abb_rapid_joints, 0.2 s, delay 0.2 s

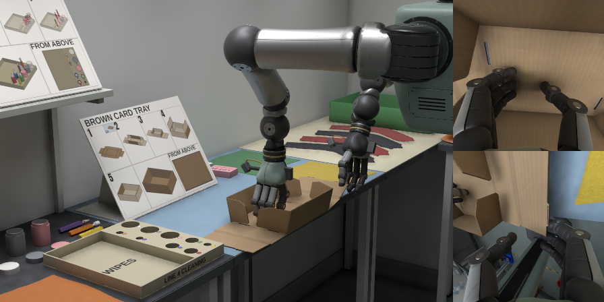R joints 86 72 -120 124 -39 1 -133, 372 -216 49, 3 50 -87, -6 -87 -50, 40, tips 0 -29 145, 23 29 147, 0 28 147, -23 28 146. L joints 92 10 -122 96 -60 -1 -100, 470 44 21, 0 3 -100, -8 -100 -3, 39, tips 0 29 145, 23 -28 147, 0 -28 146, -23 -28 147. Torso joints 766. Base. Camera -358 1613 646, 51 -82 -25, -85 -52 -1
T_ROB_R: MoveAbsJ [86.3,72.0,-120.1,123.6,-39.0,0.9,-132.8], vmax, fine, tool0;
T_ROB_R: g_MoveTo 40.1;
T_ROB_R: Set_thumb [0.0,-29.4,144.7];
T_ROB_R: Set_index [23.0,28.9,146.7];
T_ROB_R: Set_middle [0.0,28.5,146.8];
T_ROB_R: Set_ring [-23.0,27.8,146.1];
T_ROB_L: MoveAbsJ [92.4,10.3,-121.7,95.6,-60.1,-0.6,-99.9], vmax, fine, tool0;
T_ROB_L: g_MoveTo 39.4;
T_ROB_L: Set_thumb [0.0,28.8,144.6];
T_ROB_L: Set_index [23.0,-28.3,146.5];
T_ROB_L: Set_middle [0.0,-28.3,146.5];
T_ROB_L: Set_ring [-23.0,-28.3,146.5];
Set_torso [765.9];
Set_base [0.0,0.0,0.0];

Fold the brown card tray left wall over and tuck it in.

T_ROB_R: MoveAbsJ [88.4,71.1,-118.3,123.6,-41.6,2.5,-130.3], vmax, fine, tool0;
T_ROB_R: g_MoveTo 40.6;
T_ROB_R: Set_thumb [0.0,-29.8,144.8];
T_ROB_R: Set_index [23.0,27.7,146.8];
T_ROB_R: Set_middle [0.0,28.6,146.3];
T_ROB_R: Set_ring [-23.0,28.5,146.3];
T_ROB_L: MoveAbsJ [91.7,9.2,-122.3,94.4,-60.5,-0.6,-99.7], vmax, fine, tool0;
T_ROB_L: g_MoveTo 47.8;
T_ROB_L: Set_thumb [0.0,37.3,147.0];
T_ROB_L: Set_index [23.0,-28.4,146.5];
T_ROB_L: Set_middle [0.0,-28.4,146.5];
T_ROB_L: Set_ring [-23.0,-28.4,146.5];
Set_base [0.1,0.0,0.0];
